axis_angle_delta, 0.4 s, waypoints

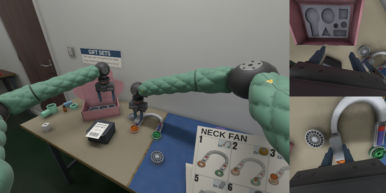R 734 332 49, 0 0 -100, 3 -100 0, 30. L 719 558 148, 0 0 -100, 45 -89 0, 76. Base. Camera 148 43 550, 82 34 -46, 38 -92 0

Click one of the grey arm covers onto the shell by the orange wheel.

right position: 0.1 0.2 -2.0; rotation: -0.99 -0.10 0.00 4.3; gripper: 0.0
left position: 0.0 0.1 -0.1
base: 0.0 0.0 0.0
